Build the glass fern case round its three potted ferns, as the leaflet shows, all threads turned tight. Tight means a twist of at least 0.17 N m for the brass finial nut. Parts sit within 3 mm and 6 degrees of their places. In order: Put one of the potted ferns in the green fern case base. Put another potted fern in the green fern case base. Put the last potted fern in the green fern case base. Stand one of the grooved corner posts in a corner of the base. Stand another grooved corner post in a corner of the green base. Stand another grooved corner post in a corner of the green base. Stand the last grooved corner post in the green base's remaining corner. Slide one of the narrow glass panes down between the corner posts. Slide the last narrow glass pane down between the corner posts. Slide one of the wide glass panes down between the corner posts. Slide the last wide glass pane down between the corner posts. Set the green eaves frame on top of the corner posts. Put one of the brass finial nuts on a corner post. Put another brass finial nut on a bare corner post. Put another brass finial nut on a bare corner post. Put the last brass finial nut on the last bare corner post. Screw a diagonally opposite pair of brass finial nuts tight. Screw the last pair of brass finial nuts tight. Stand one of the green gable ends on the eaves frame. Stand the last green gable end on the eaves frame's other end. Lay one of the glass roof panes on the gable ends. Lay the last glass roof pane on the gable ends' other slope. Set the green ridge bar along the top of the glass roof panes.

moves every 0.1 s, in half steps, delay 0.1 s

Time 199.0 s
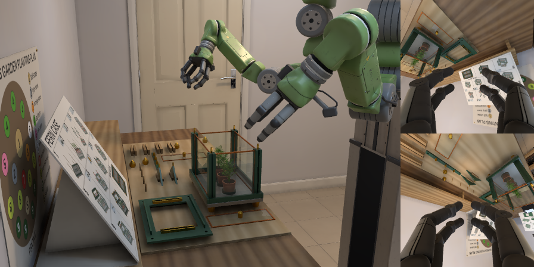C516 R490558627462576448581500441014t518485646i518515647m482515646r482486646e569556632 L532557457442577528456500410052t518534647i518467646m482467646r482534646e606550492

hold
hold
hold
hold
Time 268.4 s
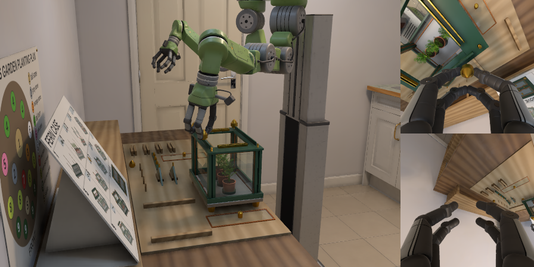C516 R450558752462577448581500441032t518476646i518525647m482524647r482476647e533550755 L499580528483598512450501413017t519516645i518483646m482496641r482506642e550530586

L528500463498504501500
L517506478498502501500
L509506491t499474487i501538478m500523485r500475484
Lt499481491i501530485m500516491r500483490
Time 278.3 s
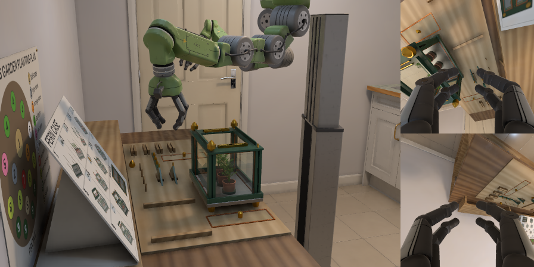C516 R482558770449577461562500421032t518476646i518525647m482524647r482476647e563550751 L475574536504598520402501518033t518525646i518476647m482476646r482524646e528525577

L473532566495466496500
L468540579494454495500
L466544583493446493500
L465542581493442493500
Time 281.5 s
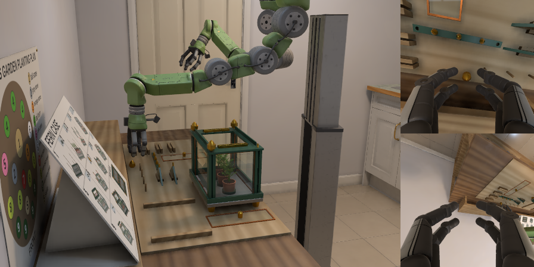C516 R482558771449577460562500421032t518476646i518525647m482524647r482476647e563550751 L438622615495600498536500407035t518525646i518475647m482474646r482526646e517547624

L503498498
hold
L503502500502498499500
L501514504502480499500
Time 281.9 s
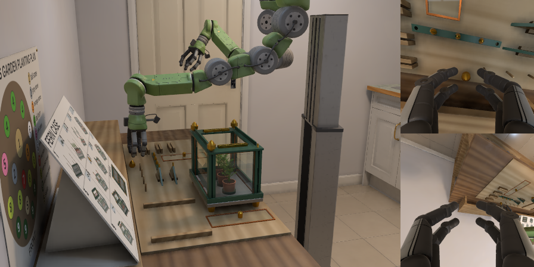C516 R482558771449577460562500421032t518476646i518525647m482524647r482476647e563550751 L438623614495600498537500407035t518525646i518475647m482474646r482526646e517547623

L497528507500464500500
L496538505500472500500
L500540503500488500500
L503532500501496502500
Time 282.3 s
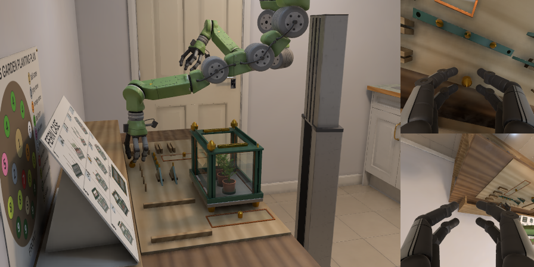C516 R482558771449577460562500421032t518476646i518525647m482524647r482476647e563550751 L437631615497600498553500415035t518525646i518475647m482474646r482526646e513545624

L504522499
L503510498
hold
L504498499
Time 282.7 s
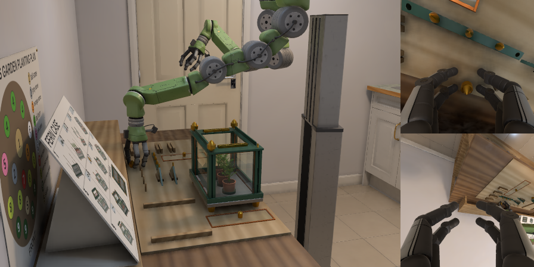C516 R482558771449577460562500421032t518476646i518525647m482524647r482476647e563550751 L437634615496600498554501416035t518525646i518475647m482474646r482526646e512545624

hold
hold
Lt500498500i500503500m500502500r500497500
Lt500493500i500509500m500508500r500492500
Lt500489500i500512500m500512500r500488500
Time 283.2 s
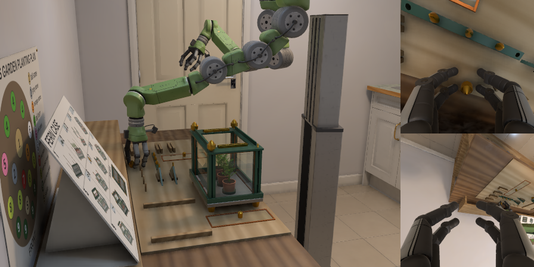C516 R482558771449577460562500421032t518476646i518525647m482524647r482476647e563550751 L437634615496600498554501416029t518523646i518478647m482477647r482523647e512545624

Lt500497501i500502500m500502500r500498500
Lt500493497i500513495m500512495r500488495
Lt500484492i500526487m500527487r500473487
Lt500474485i500537476m500540476r500460476
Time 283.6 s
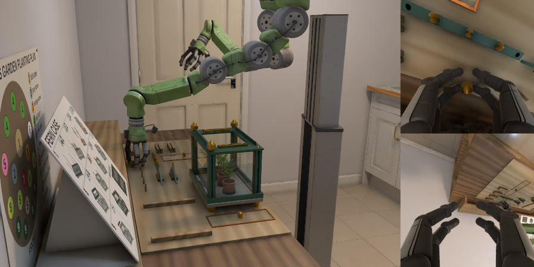C516 R482558771449577460562500421032t518476646i518525647m482524647r482476647e563550751 L437634615496600498554501416010t518514645i518489644m482482646r482517646e512545624

Lt500479488i500529480m500541475r500459475
Lt501487493i500517489m500534481r500466481
Lt501494497i500508496m500525488r500475488
Lt500501500i500499501m500516494r500484494
Lt500508502i500490504m500506498r500494498
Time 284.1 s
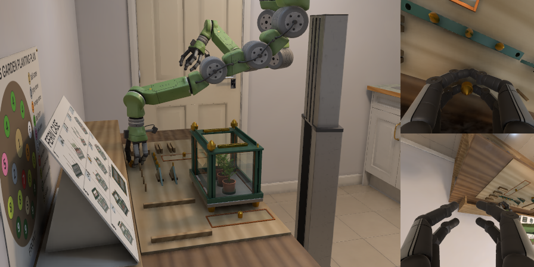C516 R482558771449577460562500421032t518476646i518525647m482524647r482476647e563550751 L437634615496600498554501416000t519509642i518497640m482483645r482517646e512545624

Lt500510503i500487505m500502500r500498500
Lt500503501i500496502m500510497r500490497
Lt500486494i500518490m500527487r500473487
Lt500474486i500534477m500541474r500459474
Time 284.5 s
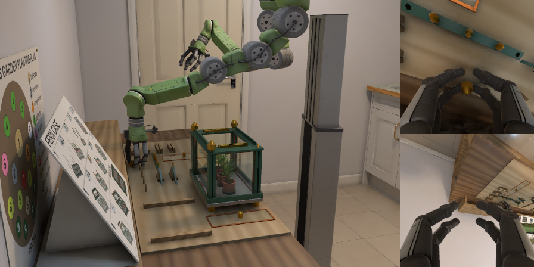C516 R482558771449577460562500421032t518476646i518525647m482524647r482476647e563550751 L437634615496600498554501416002t518512643i518494642m482483646r482517646e512545624

Lm500541474r500459474
Lt500488494i500516490m500534481r500466481
Lt500495498i500507497m500525489r500474488
Lt500502501i500498502m500516494r500484494
Lt500508503i500489505m500506498r500493498
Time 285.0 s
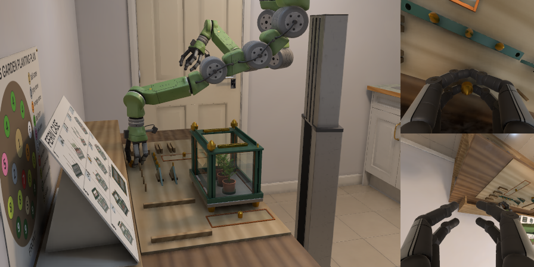C516 R482558771449577460562500421032t518476646i518525647m482524647r482476647e563550751 L437634615496600498554501416000t518509642i518498639m482483645r482516645e512545624

Lt500511503i500486505m500502499r500498499
Lt500503501i500496502m500510497r500490497
Lt500486494i500518490m500527487r500473487
Lt500474486i500534478m500541475r500460475
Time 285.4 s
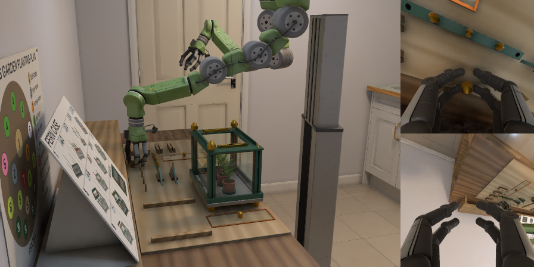C516 R482558771449577460562500421032t518476646i518525647m482524647r482476647e563550751 L437634615496600498554501416011t518516644i518489644m482482646r482517646e512545624

Lt500478488i500529480m500541474r500459474
Lt500486492i500519488m500537478r500463478
Lt500492496i500511494m500529485r500470485
Lt500499499i500502499m500521491r500479491
Lt500506502i500493503m500511496r500488496
Lt500511503i500484506m500502499r500498499
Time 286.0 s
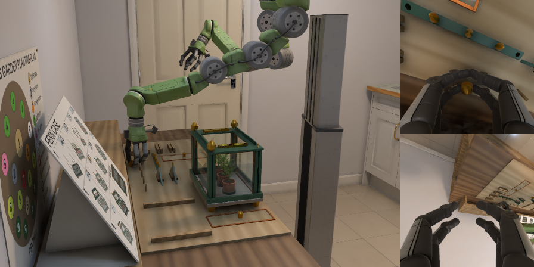C516 R482558771449577460562500421032t518476646i518525647m482524647r482476647e563550751 L437634615496600498554501416000t518509642i518498639m482483645r482517646e512545624

Lt500510503m500502499
Lt500494498i500507497m500519492r500481492
Lt500478490i500529483m500534481r500465481
Lt500473486i500535477m500541475r500459474
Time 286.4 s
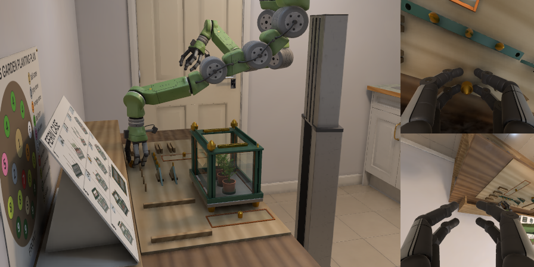C516 R482558771449577460562500421032t518476646i518525647m482524647r482476647e563550751 L437634615496600498554501416006t518513643i518492642m482483645r482517646e512545624

Lt500483490i500523484
Lt500490494i500514492m500534482r500467481
Lt500496498i500506497m500525488r500475488
Lt500503501i500497502m500516494r500484494
Lt500509503i500488505m500506498r500494498
Lt500511504i500485506m500502500r500498499
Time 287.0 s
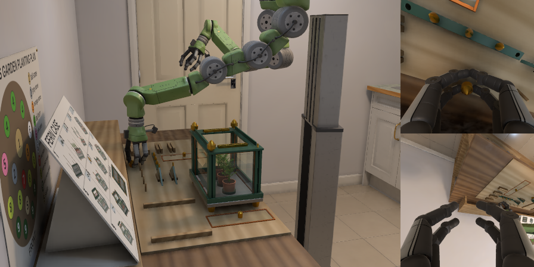C516 R482558771449577460562500421032t518476646i518525647m482524647r482476647e563550751 L437634615496600498554501416000t518511642i518496640m482483645r482517646e512545624

Lt500503501i500495502m500510497r500490496
Lt500486494i500518491m500527488r500473487
Lt500474486i500535478m500540475r500460475
Lt500478488m500541474r500459474
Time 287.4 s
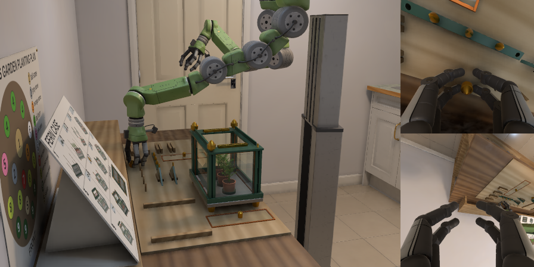C516 R482558771449577460562500421032t518476646i518525647m482524647r482476647e563550751 L437634615496600498554501416005t518513643i518492642m482483646r482517645e512545624

Lt500486493i500519488m500537478r500463478
Lt500493497i500510495m500529485r500470485
Lt500499499i500502499m500521491r500479491
Lt500506502i500493503m500511496r500489496
Lt500512504i500484506m500502500r500498500
L504494499498500501500i500486506
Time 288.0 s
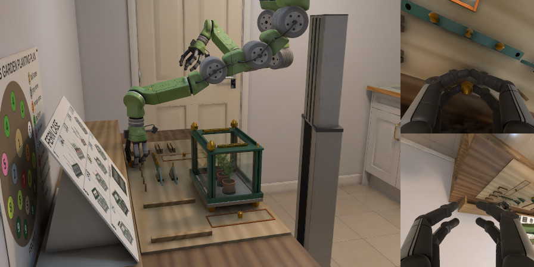C516 R482558771449577460562500421032t518476646i518525647m482524647r482476647e563550751 L437634615496600498554501416002t518512642i518495641m482483646r482517646e512545624

L509474496t500494498i500506497m500519492r500481492
L518452487498504504500t500478490i500529484m500534481r500465481
L538434471494508509500t500473485i500535476m500541473r500459473e569548497
L559426458493512510500t500483490i500523484m500540474r500460474e587556495
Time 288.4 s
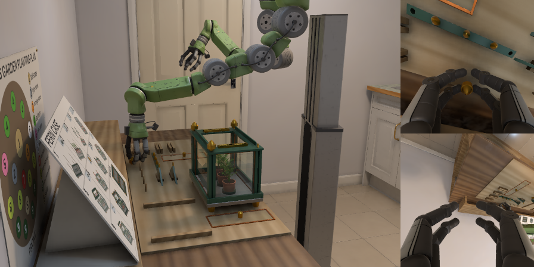C516 R482558771450577460562500421032t518476646i518525647m482524647r482476647e563550751 L439627613493600496552500415000t518508641i518498639m482483645r482516645e522552624

L567420450491516509500t500490494i500514491m500534481r500467481
L568420447490518507500t500496498i500506497m500525488r500475488
L565420447493518505500t500503501i500497502m500516494r500484494
L562420449494520502500t500509504i500488506m500506498r500494498
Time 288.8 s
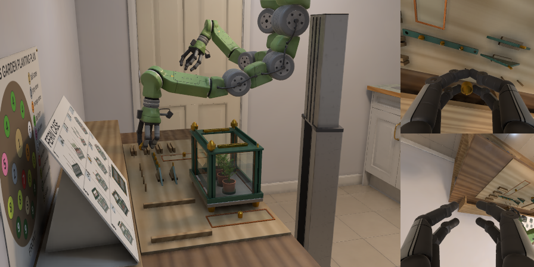C516 R483558771449577460562500421032t518476646i518525647m482524647r482476647e563550751 L451612604486599492543499410000t518509641i518498638m482483645r482516645e536558622

L561420447493522500500t500512504i500484506m500502499r500498499
L563420448494524499500t500503501i500495502m500510496r500490496
L565418447496524498500t500486493i500518490m500527487r500473487
L565420447495524496500t500473486i500535477m500540475r500460475
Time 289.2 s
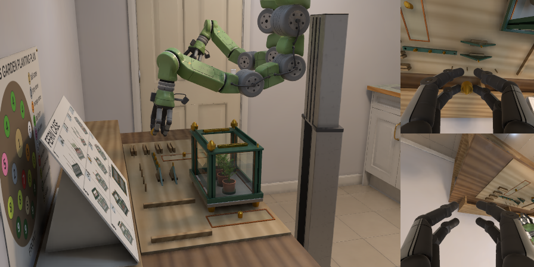C516 R482558771450577460562500421032t518476646i518525647m482524647r482476647e563550751 L465592592481598490526495403014t518517644i518488643m482482645r482517646e548556619

L568424444495526496500t500478488i500530480m500541474r500460474
L572432439495526496500t500486493i500518489m500537478r500463478
L579446434497526495500t500493496i500510495m500529485r500471485
L583462431497528495500t500499500i500501500m500521491r500479491
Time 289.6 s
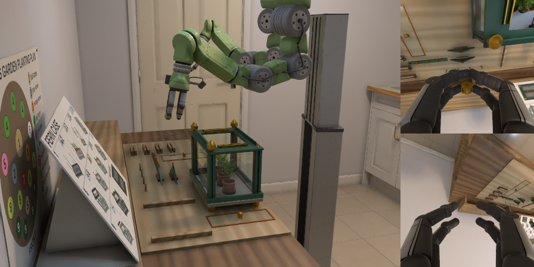C516 R482558771449577460562500421032t518476646i518525647m482524647r482476647e563550751 L478578581481598490509492401000t518508640i518499638m482484645r482516645e553552616

L587480429497528495500t500506502i500493504m500511496r500489496
L589492425497526495500t500512505i500484507m500502500r500498500
L590496424497526495500i500486506
L590500426497524495500t500495498i500507497m500519493r500481493
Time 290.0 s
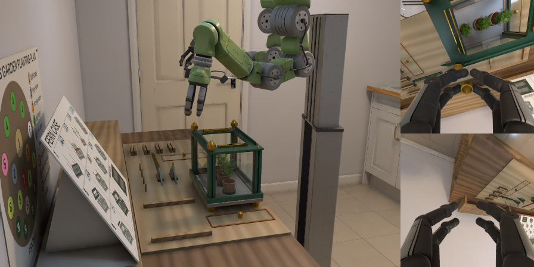C516 R482558771449577460562500421032t518476646i518525647m482524647r482476647e563550751 L499573564481598492486489402013t518517644i518488644m482482646r482518646e562550612

L590500426497524495500t500478489i500529483m500534481r500466481
L588498428498524494500t500473485i500536476m500541474r500459473
L588498428500522493500t500483490i500523484
L588500428501520492500t500490494i500514491m500534481r500467481
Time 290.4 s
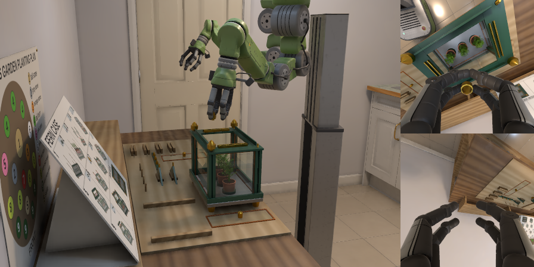C516 R482558770449577460562500421032t518476646i518525647m482524647r482476647e563550751 L515573550483598493470488405000t518509641i518499638m482483645r482516645e566550608

L588498428500520490500t500496498i500505497m500526488r500475488
L587498429502518489500t500503501i500497502m500516494r500484494
L580502436503514490500t500509503i500488505m500507498r500494498
L568508444503512490500t500511504i500485506m500502499r500498499
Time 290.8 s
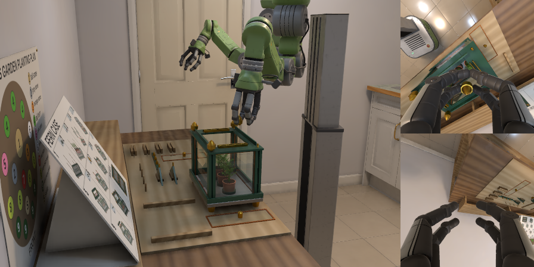C516 R482558770449577460562500421032t518476646i518525647m482524647r482476647e563550751 L534573535488599498455493411000t518510641i518497639m482483646r482516646e570544600

L547524462503510490500t500503502i500495503m500510497r500490497
L528536478503506490500t500486494i500518491m500527487r500473487e500508483
L513534491503504493500t500473486i500535477m500540475r500460475e499510496
L504526499t500478488m500541474r500459474e501510502
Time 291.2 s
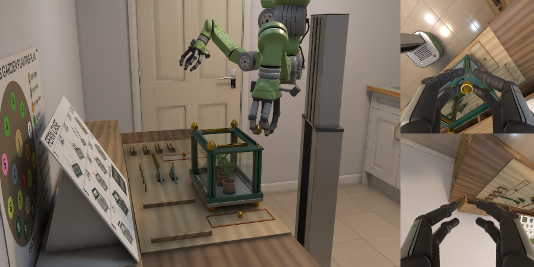C516 R482558770449577460562500421032t518476646i518525647m482524647r482476647e563550751 L545578526495600502448499414006t518513643i518492642m482483646r482517646e571543593

L501514502t500486493i500519488m500537478r500463478e501508504
Lt500493497i500510495m500530485r500471485e500504503
Lt500500499i500502500m500521491r500479491
Lt500506502i500493503m500511496r500489496
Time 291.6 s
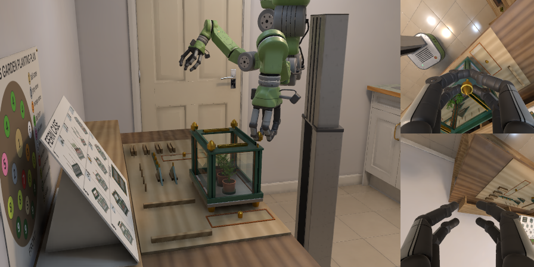C516 R482558770449577460562500421032t518476646i518525647m482524647r482476647e563550751 L545582525496600503448500415000t518508641i518498639m482483645r482516645e571544593

Lt500512504i500484506m500502500r500498500
hold
Lt500494498i500507497m500519492r500481492
Lt500478490i500529484m500535481r500466481
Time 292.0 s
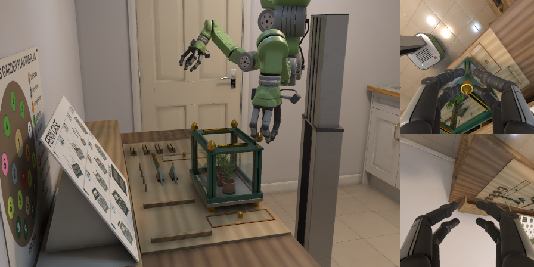C516 R482558770449577461562500421032t518476646i518525647m482524647r482476647e562550751 L545582525496600503448500415019t518520645i518485645m482482646r482518646e571544593

Lt500473485i500536476m500541473r500459473
L504498502t500483490i500523484m500540474r500460474
Lt500490495i500513492m500533482r500467482
Lt500497499i500505498m500524489r500475489
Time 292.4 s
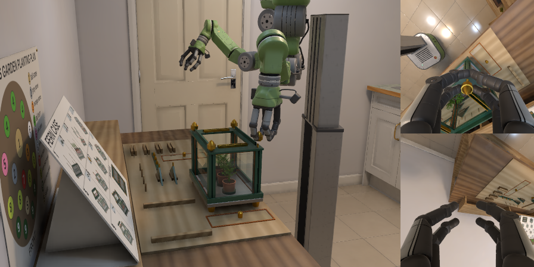C516 R482558770449577460562500421032t518476646i518525647m482524647r482476647e563550751 L545582525496600503448500415000t518508641i518499638m482484645r482516645e571544593

Lt500504501i500496502m500515494r500485494
Lt500510504i500487506m500505499r500494499
Lt500511504i500485506m500502500r500498499
Lt500498499i500502499m500517493r500483493
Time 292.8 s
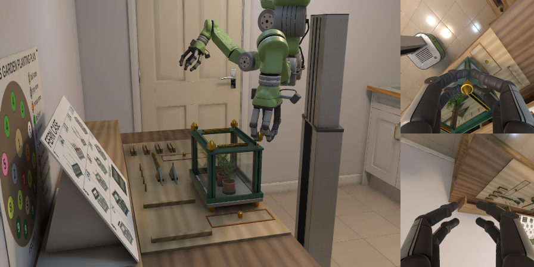C516 R482558770449577460562500421032t518476646i518525647m482524647r482476647e563550751 L545582525496600503448500415009t518516644i518491643m482482646r482517646e571544593

Lt500481490i500524485m500533482r500467482
Lt500473485i500535476m500541473r500459473
Lt500483491i500523485m500540475r500460475
Lt500491496i500513494m500532483r500468483
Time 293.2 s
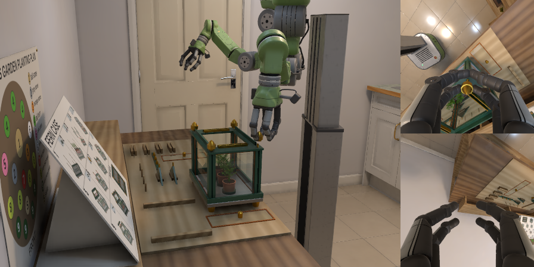C516 R482558770449577460562500421032t518476646i518525647m482524647r482476647e563550751 L545582525496600503448500415000t518509641i518498639m482484645r482516645e571544593

Lt500497499i500504499m500523489r500476489
Lt500504502i500495503m500514495r500486495
Lt500510504i500486506m500504499r500496499
Lt500511504i500485506m500502500r500498500
Lt500499500i500500499m500513495r500486495
Lt500483492i500523487m500530485r500470485
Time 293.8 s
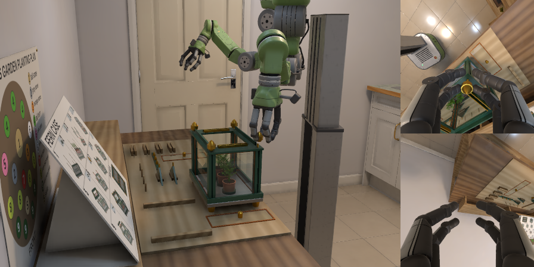C516 R482558770449577460562500421032t518476646i518525647m482524647r482476647e563550751 L545582525496600503448500415017t518519645i518486645m482482646r482518646e571544593

Lt500473485i500536476m500542474r500458473
Lt500480489i500527483m500541474
Lt500487493i500517490m500537479r500463478
Lt500493497i500509496m500529486r500471485
Lt500500499i500501500m500520491r500480491
Lt500506502i500492504m500510496r500489496
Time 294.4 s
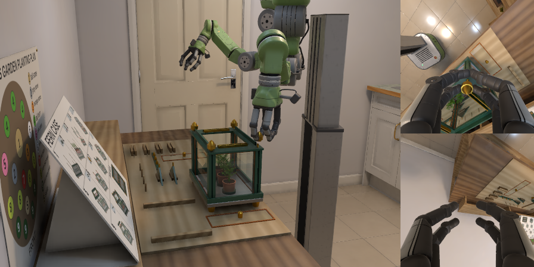C516 R482558770449577460562500421032t518476646i518525647m482524647r482476647e563550751 L545582525496600503448500415000t518510641i518498639m482483646r482516646e571544593

Lt500511504i500484507m500502500r500498500
Lr500498499
Lt500494498i500507496m500519492r500481492
Lt500478490i500529483m500535481r500466481
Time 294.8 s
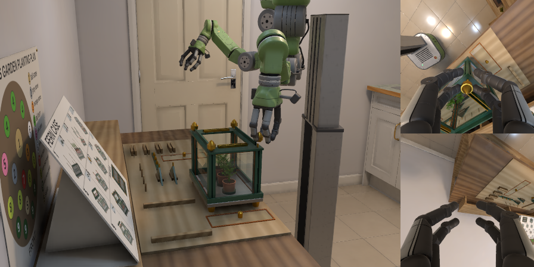C516 R482558770449577460562500421032t518476646i518525647m482524647r482476647e563550751 L545582525496600503448500415014t518517644i518487644m482482646r482517646e571544593

Lt500473485i500535476m500541473r500459473
Lt500483490i500523484m500540474r500460474
Lt500490494i500514492m500533481r500466481
Lt500496498i500506498m500525488r500475488
Lt500503501i500497502m500516494r500484494
Lt500509503i500488505m500506498r500493498
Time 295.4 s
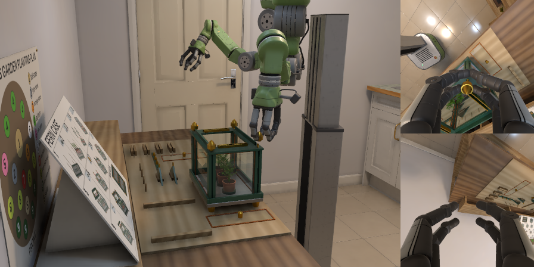C516 R482558770449577460562500421032t518476646i518525647m482524647r482476647e563550751 L545582525496600503448500415000t518510642i518498639m482483645r482517646e571544593

Lt500511504i500484507m500502500r500498500
Lt500503501i500495502m500510496r500490496
Lt500486494i500518490m500527487r500473487
Lt500473486i500535477m500541475r500460475
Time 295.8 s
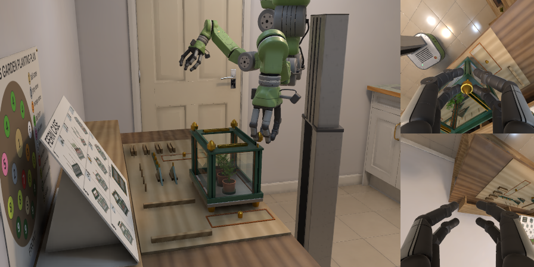C516 R482558770449577460562500421032t518476646i518525647m482524647r482476647e563550751 L545582525496600503448500415013t518517644i518488644m482482646r482517646e571544593

Lt500478488m500541474r500459474
Lt500486493i500518489m500537478r500463478
Lt500493496i500510495m500529485r500470485
Lt500499499i500502500m500521491r500479491
Lt500506502i500493504m500511496r500488496
Lt500512504i500484506m500502499r500498499
Lt500508503i500489504m500506498r500494498
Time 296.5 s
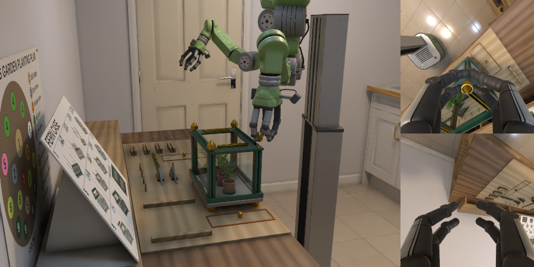C516 R482558770449577460562500421032t518476646i518525647m482524647r482476647e563550751 L545582525496600503448500415002t518512642i518495641m482483646r482517646e571544593

Lt500491496i500511494m500524489r500476489
Lt500476488i500531481m500538478r500462478
Lt500476487i500532479m500541475r500459474
Lt500485492i500520487m500539476r500461476
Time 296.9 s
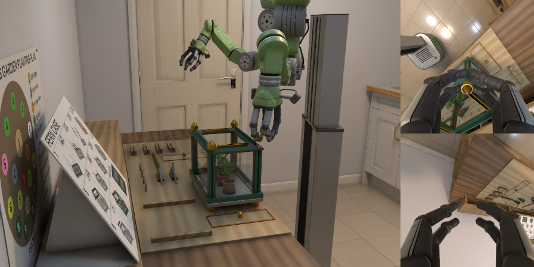C516 R482558770449577460562500421032t518476646i518525647m482524647r482476647e563550751 L545582525496600503448500415000t518509641i518499638m482484645r482516646e571544593

Lt500492496i500511494m500531484r500469483
Lt500498499i500503499m500522490r500477489
Lt500505502i500494503m500513495r500486495
Lt500511504i500485506m500503499r500496499
Lt500511504i500485506m500502500r500498499
L500500500498500497500t500496498i500505498m500518493r500481492
